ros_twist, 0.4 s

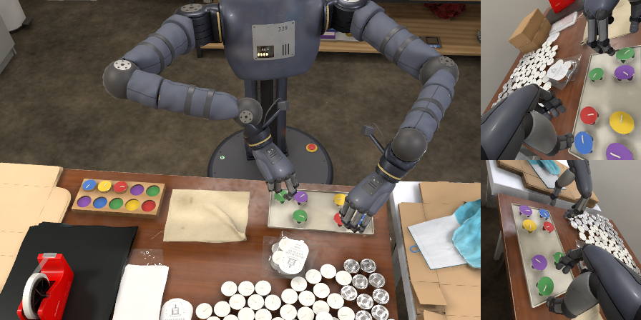R 526 -41 65, -1 0 -100, 84 55 -1, 48, tips 15 15 124, 23 78 126, 6 78 125, -10 40 66, -21 39 60. L 644 126 71, 0 0 -100, -49 87 0, 37, tips 15 -21 124, 21 -72 125, 4 -72 125, -13 -73 121, -28 -75 109. Base. Camera 1263 -165 1032, -66 2 -76, 10 99 -5

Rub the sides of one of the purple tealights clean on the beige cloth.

right_twist: {linear: {x: 0.024, y: 0.114, z: -0.061}, angular: {x: -0.01, y: -0.02, z: -0.02}}
right_gripper: {position: 0.048}
right_thumb: {thumb_x: 0.000, thumb_y: 0.000, thumb_z: 0.000}
right_index: {index_x: 0.000, index_y: 0.000, index_z: 0.000}
right_middle: {middle_x: 0.000, middle_y: 0.000, middle_z: 0.000}
right_ring: {ring_x: 0.000, ring_y: 0.000, ring_z: 0.000}
right_little: {little_x: 0.000, little_y: 0.000, little_z: 0.000}
left_twist: {linear: {x: 0.004, y: 0.030, z: 0.000}, angular: {x: 0.00, y: 0.00, z: 0.00}}
left_gripper: {position: 0.036}
left_thumb: {thumb_x: 0.000, thumb_y: 0.000, thumb_z: 0.000}
left_index: {index_x: 0.000, index_y: 0.000, index_z: 0.000}
left_middle: {middle_x: 0.000, middle_y: 0.000, middle_z: 0.000}
left_ring: {ring_x: 0.000, ring_y: 0.000, ring_z: 0.000}
left_little: {little_x: 0.000, little_y: 0.000, little_z: 0.000}
cmd_vel: {linear: {x: 0.000, y: 0.000}, angular: {z: 0.000}}
